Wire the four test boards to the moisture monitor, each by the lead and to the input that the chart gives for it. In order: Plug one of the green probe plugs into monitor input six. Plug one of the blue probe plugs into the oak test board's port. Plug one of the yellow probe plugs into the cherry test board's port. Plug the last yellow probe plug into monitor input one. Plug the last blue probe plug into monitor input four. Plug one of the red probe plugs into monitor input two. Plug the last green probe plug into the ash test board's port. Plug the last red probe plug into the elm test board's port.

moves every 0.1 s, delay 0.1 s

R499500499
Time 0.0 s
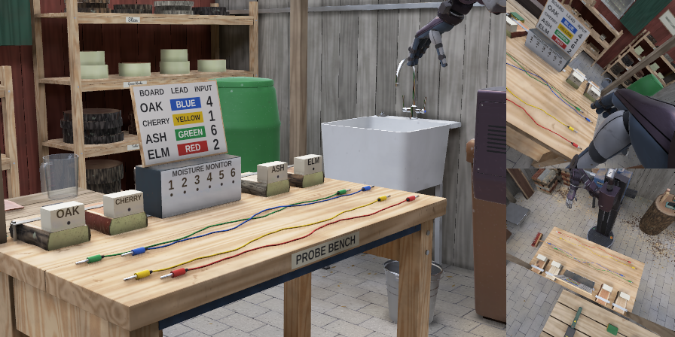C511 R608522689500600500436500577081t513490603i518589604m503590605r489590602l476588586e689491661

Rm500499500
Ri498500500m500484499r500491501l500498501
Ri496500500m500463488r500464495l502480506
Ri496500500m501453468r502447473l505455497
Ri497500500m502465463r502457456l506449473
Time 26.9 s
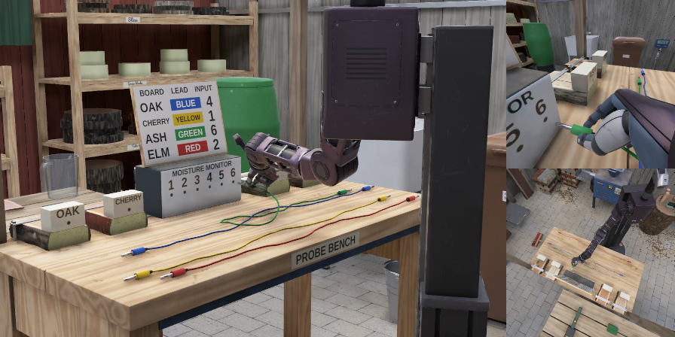C511 R500608733455577545570500571003t513528604i514549606m506538552r491536547l482535542e545577642

R496498502
R495499502500502500500
R495499503
R495498503
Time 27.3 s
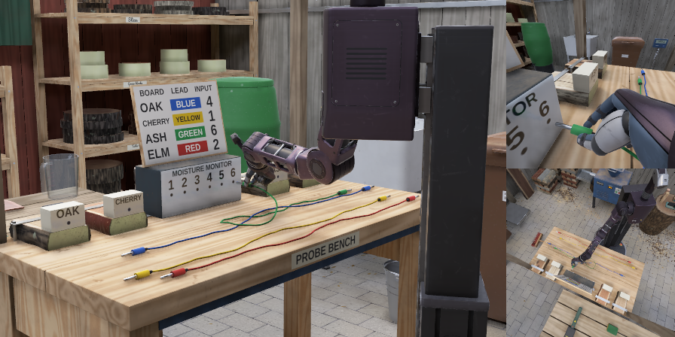C511 R498607734455577546571500570003t513528604i514549606m506538552r491536547l482535542e543576643

R496499503
R496499503
R496499503
R496499503
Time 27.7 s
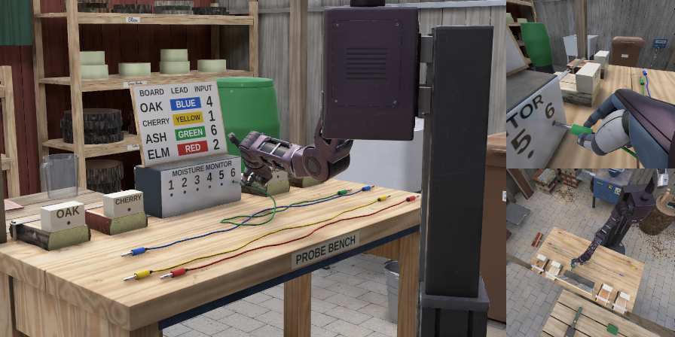C511 R497607735455577546571500570003t513528604i514549606m506538552r491536547l482535542e541575644

R495499503
R495499503
R495499503500501500500
R496499503
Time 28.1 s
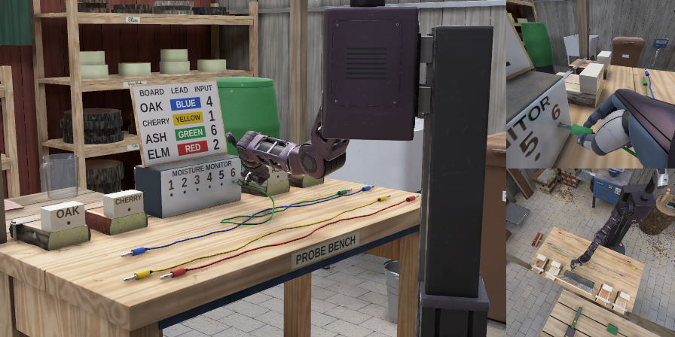C511 R495607737456577546571500570003t514528604i514549606m506538552r491536547l482535542e539573646

R496499502
R495499502t502513495i502486494
R494499503t503516494i503484493
R494499503t503519493i503481492
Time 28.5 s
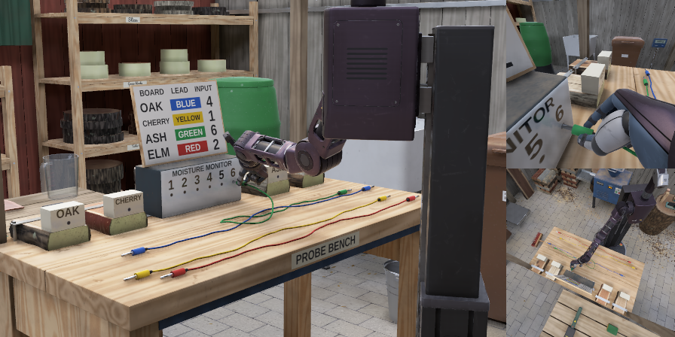C511 R493607738456577546572500569003t513528604i514549606m506538552r491536547l482535542e536572647

R495499503t504521492i503479490
Rt504523490i502476488
Rt504525489i503474486
Ri505475487
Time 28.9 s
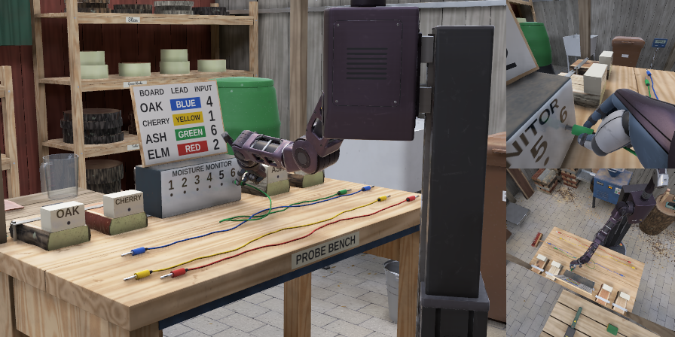C511 R493607739456577546572500569002t513528604i513548605m506538552r491536547l482535542e535571647

Rt505525489
Rt504519492i504481491
R500499499t501507498i501493498
R501499499t500499500i500501500
R501499498t500497500i500503500
R501499498t500495500i499505500
R504500495t500495500i499506500m500499504r500499503l501498502
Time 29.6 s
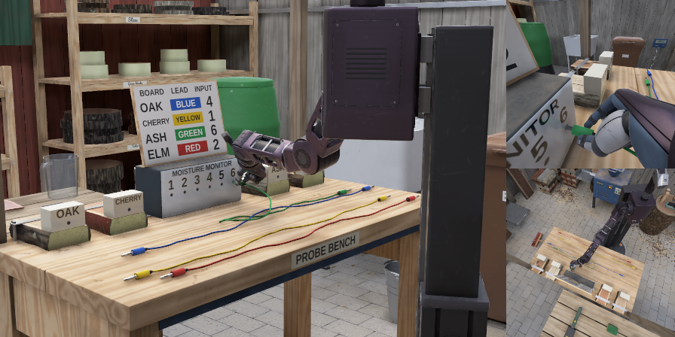C511 R493607739456577546572500569006t512526604i513551606m506538552r491536547l482535542e536571647

R507501492t500505500i500496500m499498510r500498509l501498508
R509502491t501505500
R509502491t501505500l500500505
R507502494t500501500
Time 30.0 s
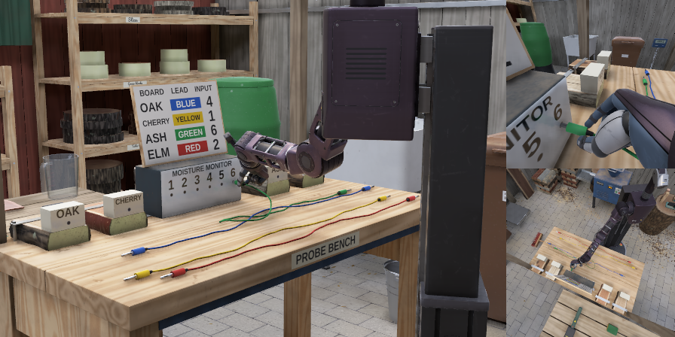C511 R495608737456577546572500569004t512526604i513551606m505536560r492534554l482533549e538573646

Rt501510497i502489496m500501500r500500499l500500499
R500499499t502519493i504481492m500500498r500500497l500500498
Rt500500501i500498500m500500501r500500501l500500501
R497499501t500507498i501493497m501500500r500500501l501500500
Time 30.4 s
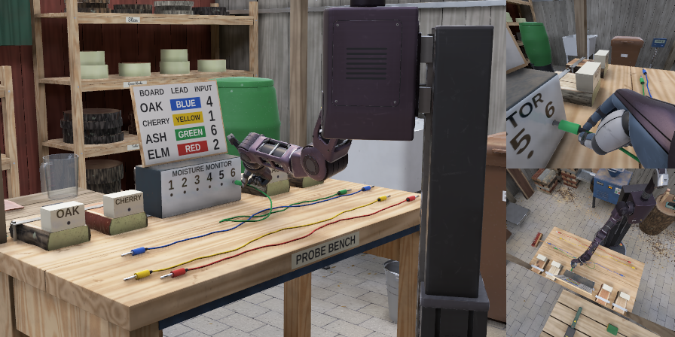C511 R496608736456577546572500569000t513531604i514545605m505536561r492534554l482533549e540574644

R496499502t502517493i504483492m500500498r500500498l500501498
R494499504t503524489i505477488m500500497r500500497l501500498
R494500505m500500497l501500498
R492500506m500500497r500500498l501500498
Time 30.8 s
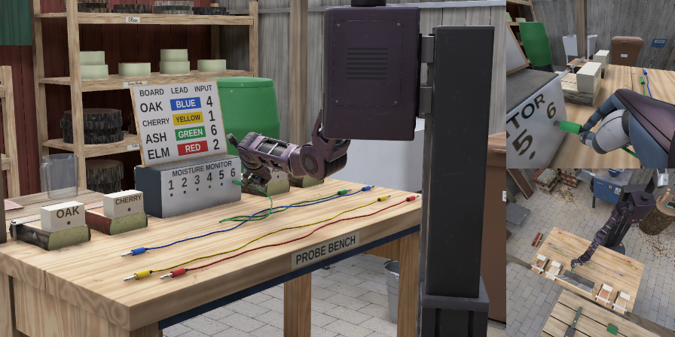C511 R496608736456577546572500569000t511532603i514545605m505536560r492534553l482533548e539574645

R492499506r500500498
R491497507m500500497r500500498l500500498
R490496507501499501500r500500498l500500498
R488496509
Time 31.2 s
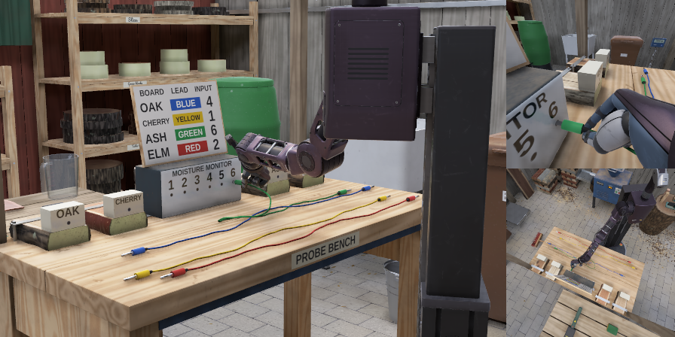C511 R495609737457578546573500569000t509535602i514542604m505537557r492534551l483533546e537572646

R486496510m500500498r500501498l500501498
R485496512
R484495512
R484495512m500501499r500501499l500501499
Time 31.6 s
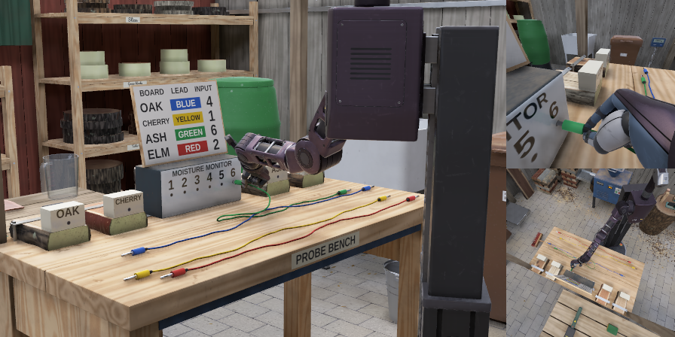C511 R495609738457578545573500569000t508535602i514542604m505537554r492534548l482534543e535571647

hold
R493491503t512513495i504480489m500501499
hold
hold
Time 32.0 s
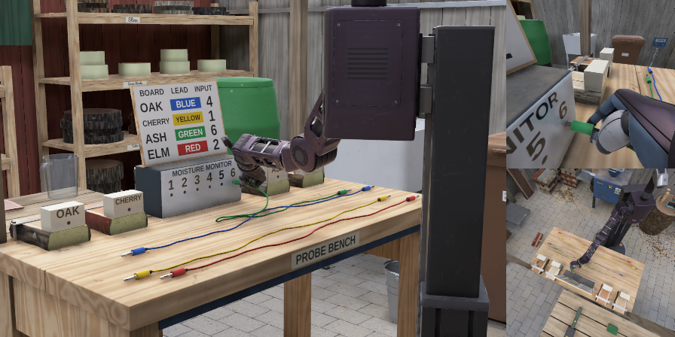C511 R493610740456578545572501569000t502540599i514542604m505538553r492535548l482535543e534570648

hold
hold
hold
R497495501i504480489r499501499
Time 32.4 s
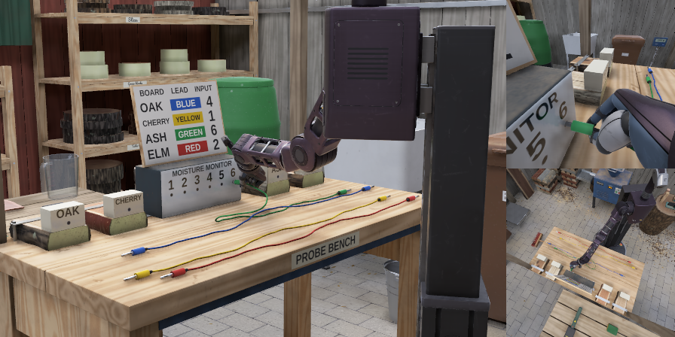C511 R493610740456578545572501569000t502540599i514542604m505538553r492535548l482535543e534570648

R501498499t511506499i502488494m500500502r500500501l500500501
R501498499t511493503i500503499m500499506r500499503l500499502
R500497499t508484504i498513501m500498507r500498507l500499505
R502494496t508484504i497515502m500499507r500499505l500499504
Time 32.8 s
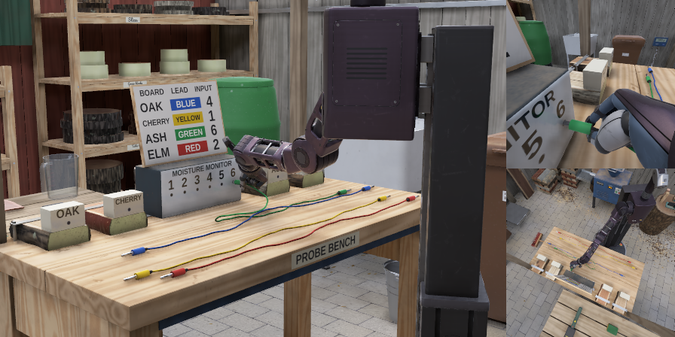C511 R493611740456577546572500569000t506538601i517542604m505537555r492535548l482535543e535571647

R506493492t506494503i498503502r500499506l501499505
R509494488t502499501i499498501r500500503e515508495
R509494489i500494500
R506496492i501493500
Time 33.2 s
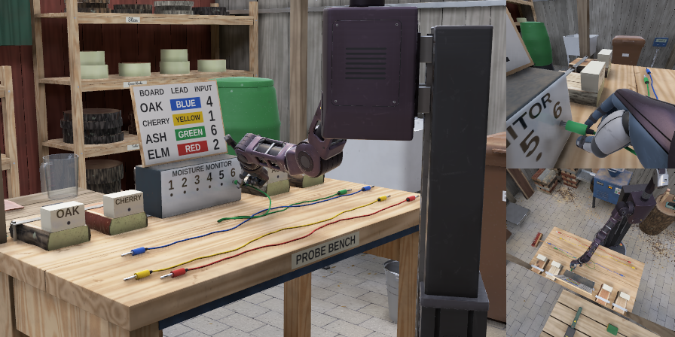C511 R495608737455577546572500570006t513525605i513550606m505536562r492534556l482533550e540573645

Ri501493500
Rt500502500
R499499500t501513497i502489496m500500499r500500498l500500499
R498499501t502522492i504480490m500500497l500500498
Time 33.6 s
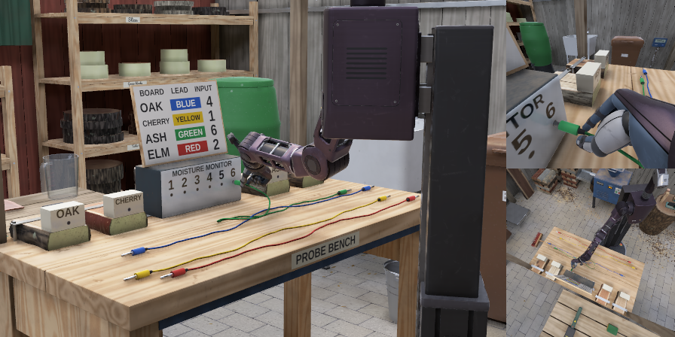C511 R496608736455577546572500570003t513526605i514545606m505536562r492534556l482533550e541574645

R496499502t502525489i504475486r500500497
R495499504m500500497l500500498
R493499505i505476487m500500497r500500498l501500498
R492499506r500500498
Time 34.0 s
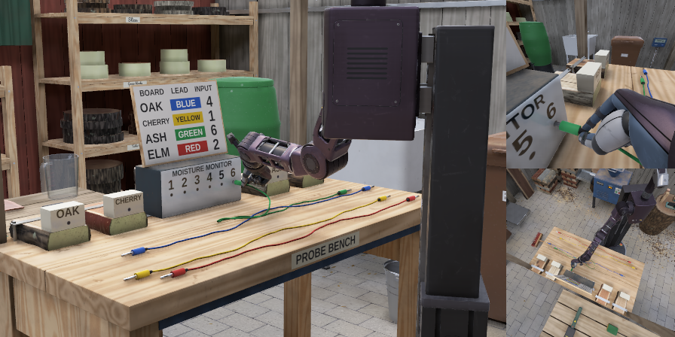C511 R496608736456577546572500569000t512531604i514543605m505536559r492534553l482533548e540573645

R491499506t504523490m500500497r500500498l500500498
R490499507r500500498
R489499508
R488500509i505474486m500500498r500500498l500501498
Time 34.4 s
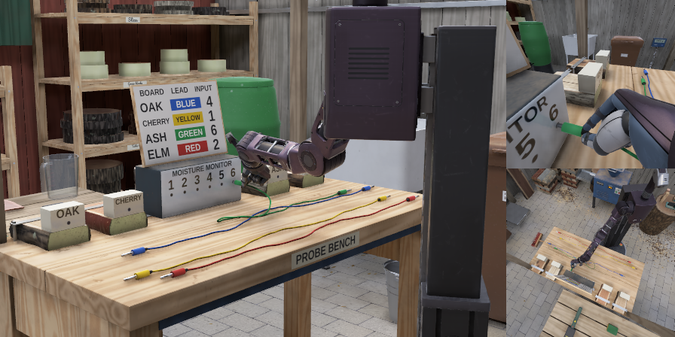C511 R495608737456577546572500569000t508531603i514544606m505537555r492534551l482533545e538572647

R486500510
R485500511
R484501512t508523490m500501499r500501499l500501499
R489502508
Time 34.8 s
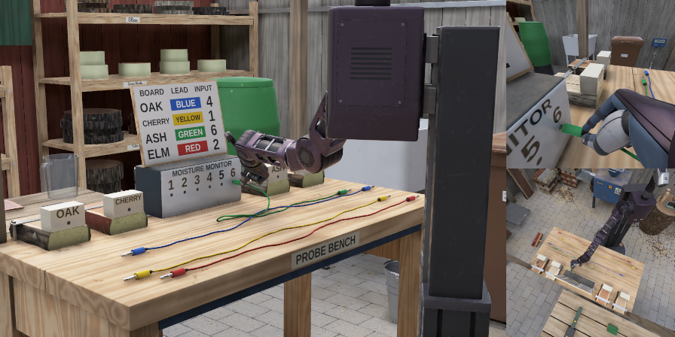C511 R494607739456577546572500569000t508531603i514544605m505537554r492534549l482534544e535570648

hold
hold
Rr499501499
hold
